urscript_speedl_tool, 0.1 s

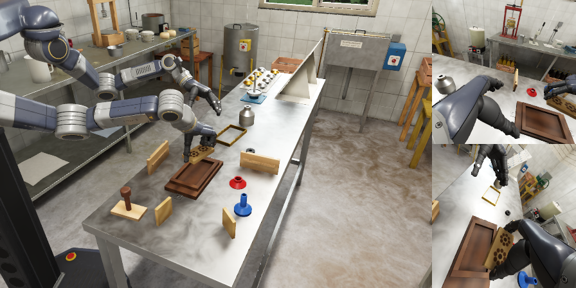R -49 540 826, 1 100 1, 66 -1 75, 94, tips 14 -9 124, 24 100 125, 6 100 125, -10 43 56, -22 42 51. L -42 499 1037, 7 72 -69, -99 0 -11, 96, tips 15 12 123, 21 -106 124, 4 -106 125, -13 -107 122, -28 -104 102. Base. Camera 669, 1 53 85, 100 -1 0

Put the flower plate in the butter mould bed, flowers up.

speedl(in_tool([0.080, 0.046, 0.108, 0.02, 0.03, -0.72]), a=5) # right
rq_move(46) # right
set_thumb([0.000, 0.000, 0.000]) # right
set_index([0.000, 0.000, 0.000]) # right
set_middle([0.000, 0.000, 0.000]) # right
set_ring([0.000, 0.000, 0.000]) # right
set_little([0.000, 0.000, 0.000]) # right
speedl(in_tool([0.000, 0.000, 0.000, 0.00, 0.00, 0.00]), a=5) # left
rq_move(0) # left
set_thumb([0.000, 0.000, 0.000]) # left
set_index([0.000, 0.000, 0.000]) # left
set_middle([0.000, 0.000, 0.000]) # left
set_ring([0.000, 0.000, 0.000]) # left
set_little([0.000, 0.000, 0.000]) # left
set_base([0.000, 0.000, 0.00])
